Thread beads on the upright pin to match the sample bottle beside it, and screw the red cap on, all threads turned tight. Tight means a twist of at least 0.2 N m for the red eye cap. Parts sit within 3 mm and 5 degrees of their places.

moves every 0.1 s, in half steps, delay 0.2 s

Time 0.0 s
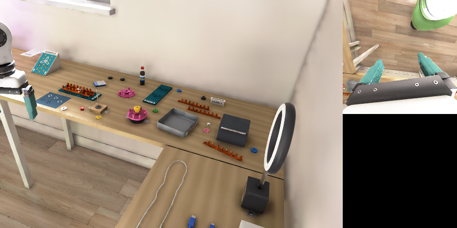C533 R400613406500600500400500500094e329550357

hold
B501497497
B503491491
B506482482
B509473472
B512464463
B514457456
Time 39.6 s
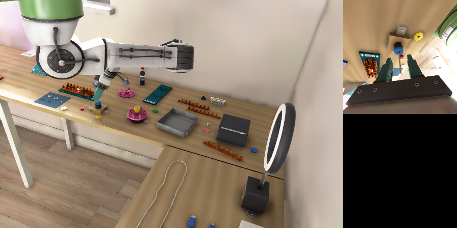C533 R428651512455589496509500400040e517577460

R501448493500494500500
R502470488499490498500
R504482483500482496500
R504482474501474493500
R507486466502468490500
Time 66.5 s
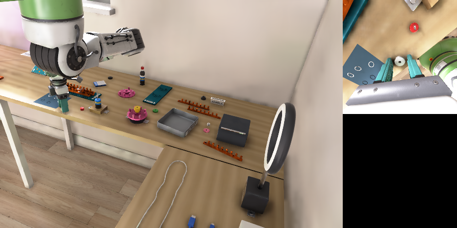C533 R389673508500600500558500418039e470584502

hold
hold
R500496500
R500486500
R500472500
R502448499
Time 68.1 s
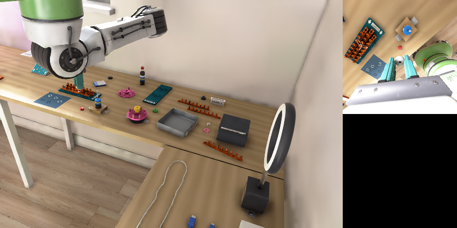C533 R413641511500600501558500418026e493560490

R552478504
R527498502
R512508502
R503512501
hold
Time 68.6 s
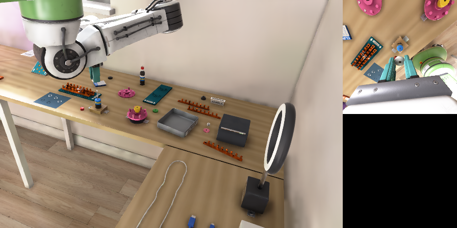C533 R429634512500600500558500418026e505552478

hold
hold
R500512500
R500524500
R500534500
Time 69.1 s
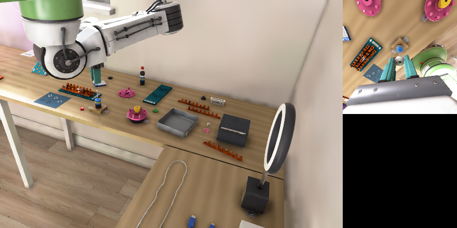C533 R429636512500600500558500418026e505554478

R500534500
R500530500
R500524500
R500522500
R500526500
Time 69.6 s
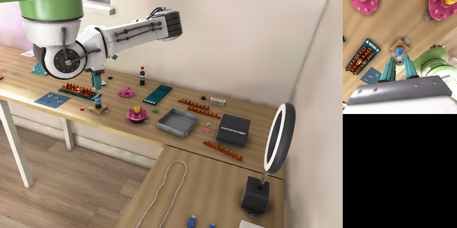C533 R429644512500600500558500418026e505559479

R500540500
R499554498
R500550500
R500536500e494518507
R499518498e495508504
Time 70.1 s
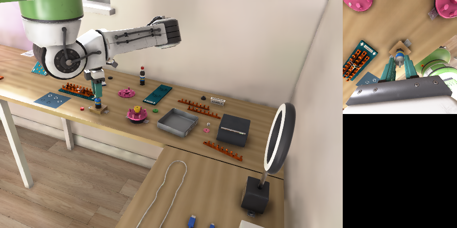C533 R430654512500600500558500418026e504567480

Re500504500
hold
hold
hold
hold
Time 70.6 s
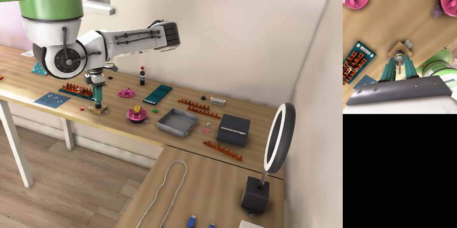C533 R429658512500600500558500418026e504570480

R500500500498500501514
hold
R500498500500500500500
R500498500
hold
hold
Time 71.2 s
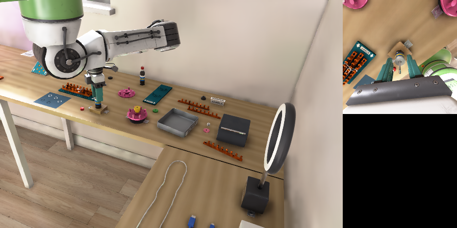C533 R429658512500600500558500418040e504570480

R500492500
R500480500
R500456500
R500430500e504446494
R500412504e503432492
R499408513e498436494
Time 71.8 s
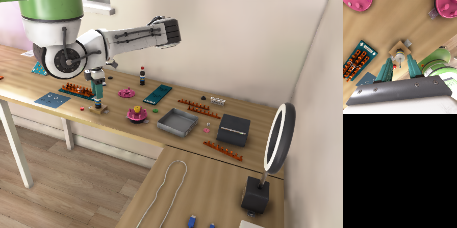C533 R430651512500600500558500418040e504567480

R498424525502498499500e491448499
R497452538505496496500
R497486560507494491500
R499512583508492488500
R499530598510490487500
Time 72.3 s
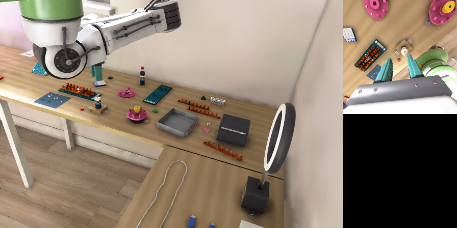C533 R429633519502600502559501419040e503552479

R498538607512490486500e444524552
R497540610513490486500e443520549
R495540611513490486500
R497538610513490486500
R496536613514490487500
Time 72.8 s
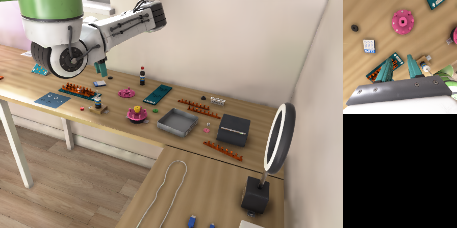C533 R428643548515598513567500425040e487558494

R498540612512490488500e435534537
R496540613512492488500e429536537
R495538611515492489500e425542534
R495536611515490489500e421548529
R497536604513490490500e421550523
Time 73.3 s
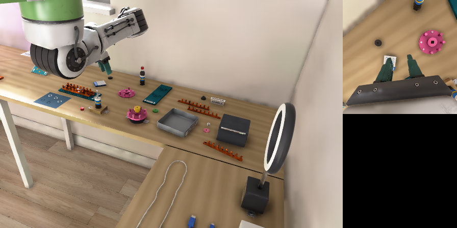C533 R428651575523595523572500430040e473566502

R497532590511492491500e419544519
R499524568509494492500e435538511
R498516546508496494500
R500516526
R499522513504498498500
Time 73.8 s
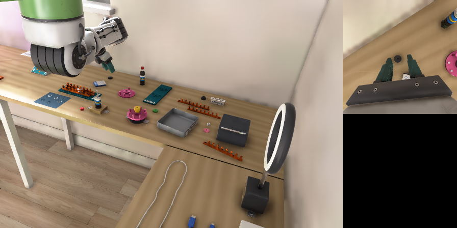C533 R427660598529590533576500435040e450579508

R501520506
hold
R500500500500500500500
hold
hold
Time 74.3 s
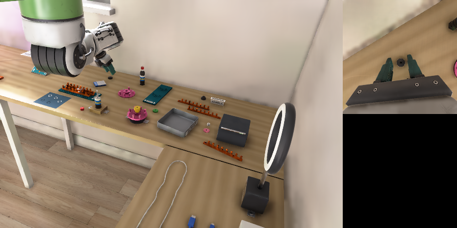C533 R427663600529589535577500436040e447582508

R498506501
R498516501
R498528501
R500532500
R500528500
R500520500
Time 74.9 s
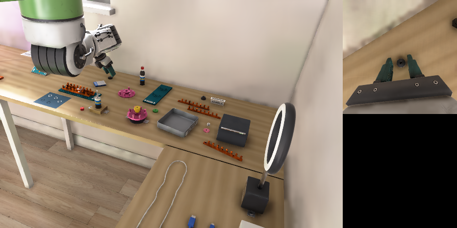C533 R426668600529589535577500436040e446584508

hold
hold
hold
R500500500500500500460
hold
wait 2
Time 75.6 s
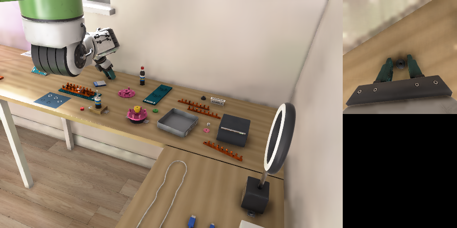C533 R426671601529589535577500436040e444588507

hold
hold
hold
hold
R502492499
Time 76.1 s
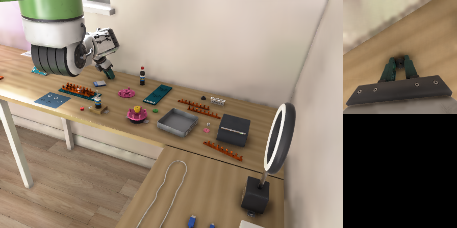C533 R426671601529589535577500436026e443588507

R502480499
R500466496e518468506
R499454487
R498456481500502500500
R502472480500508500500
R500482470498514501500
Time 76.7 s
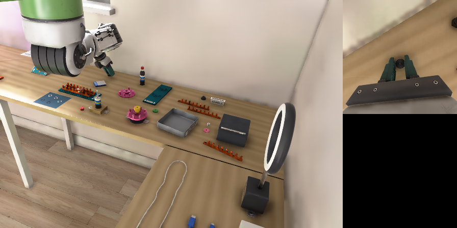C533 R426665599529589535577500436026e448582508

R500482454498520501500
R500476430500526500500
R500472409500532500500e549464492
R501466395500536500500e548456490
R501464391497538499500
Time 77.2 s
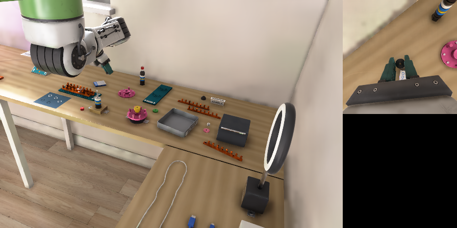C533 R426659589533589531567500426026e456576507

R502464388497538499500
R500464389498538501500
R498466388498540501500
R498466388497540499500e528472488
R499464387497540499500e523468488
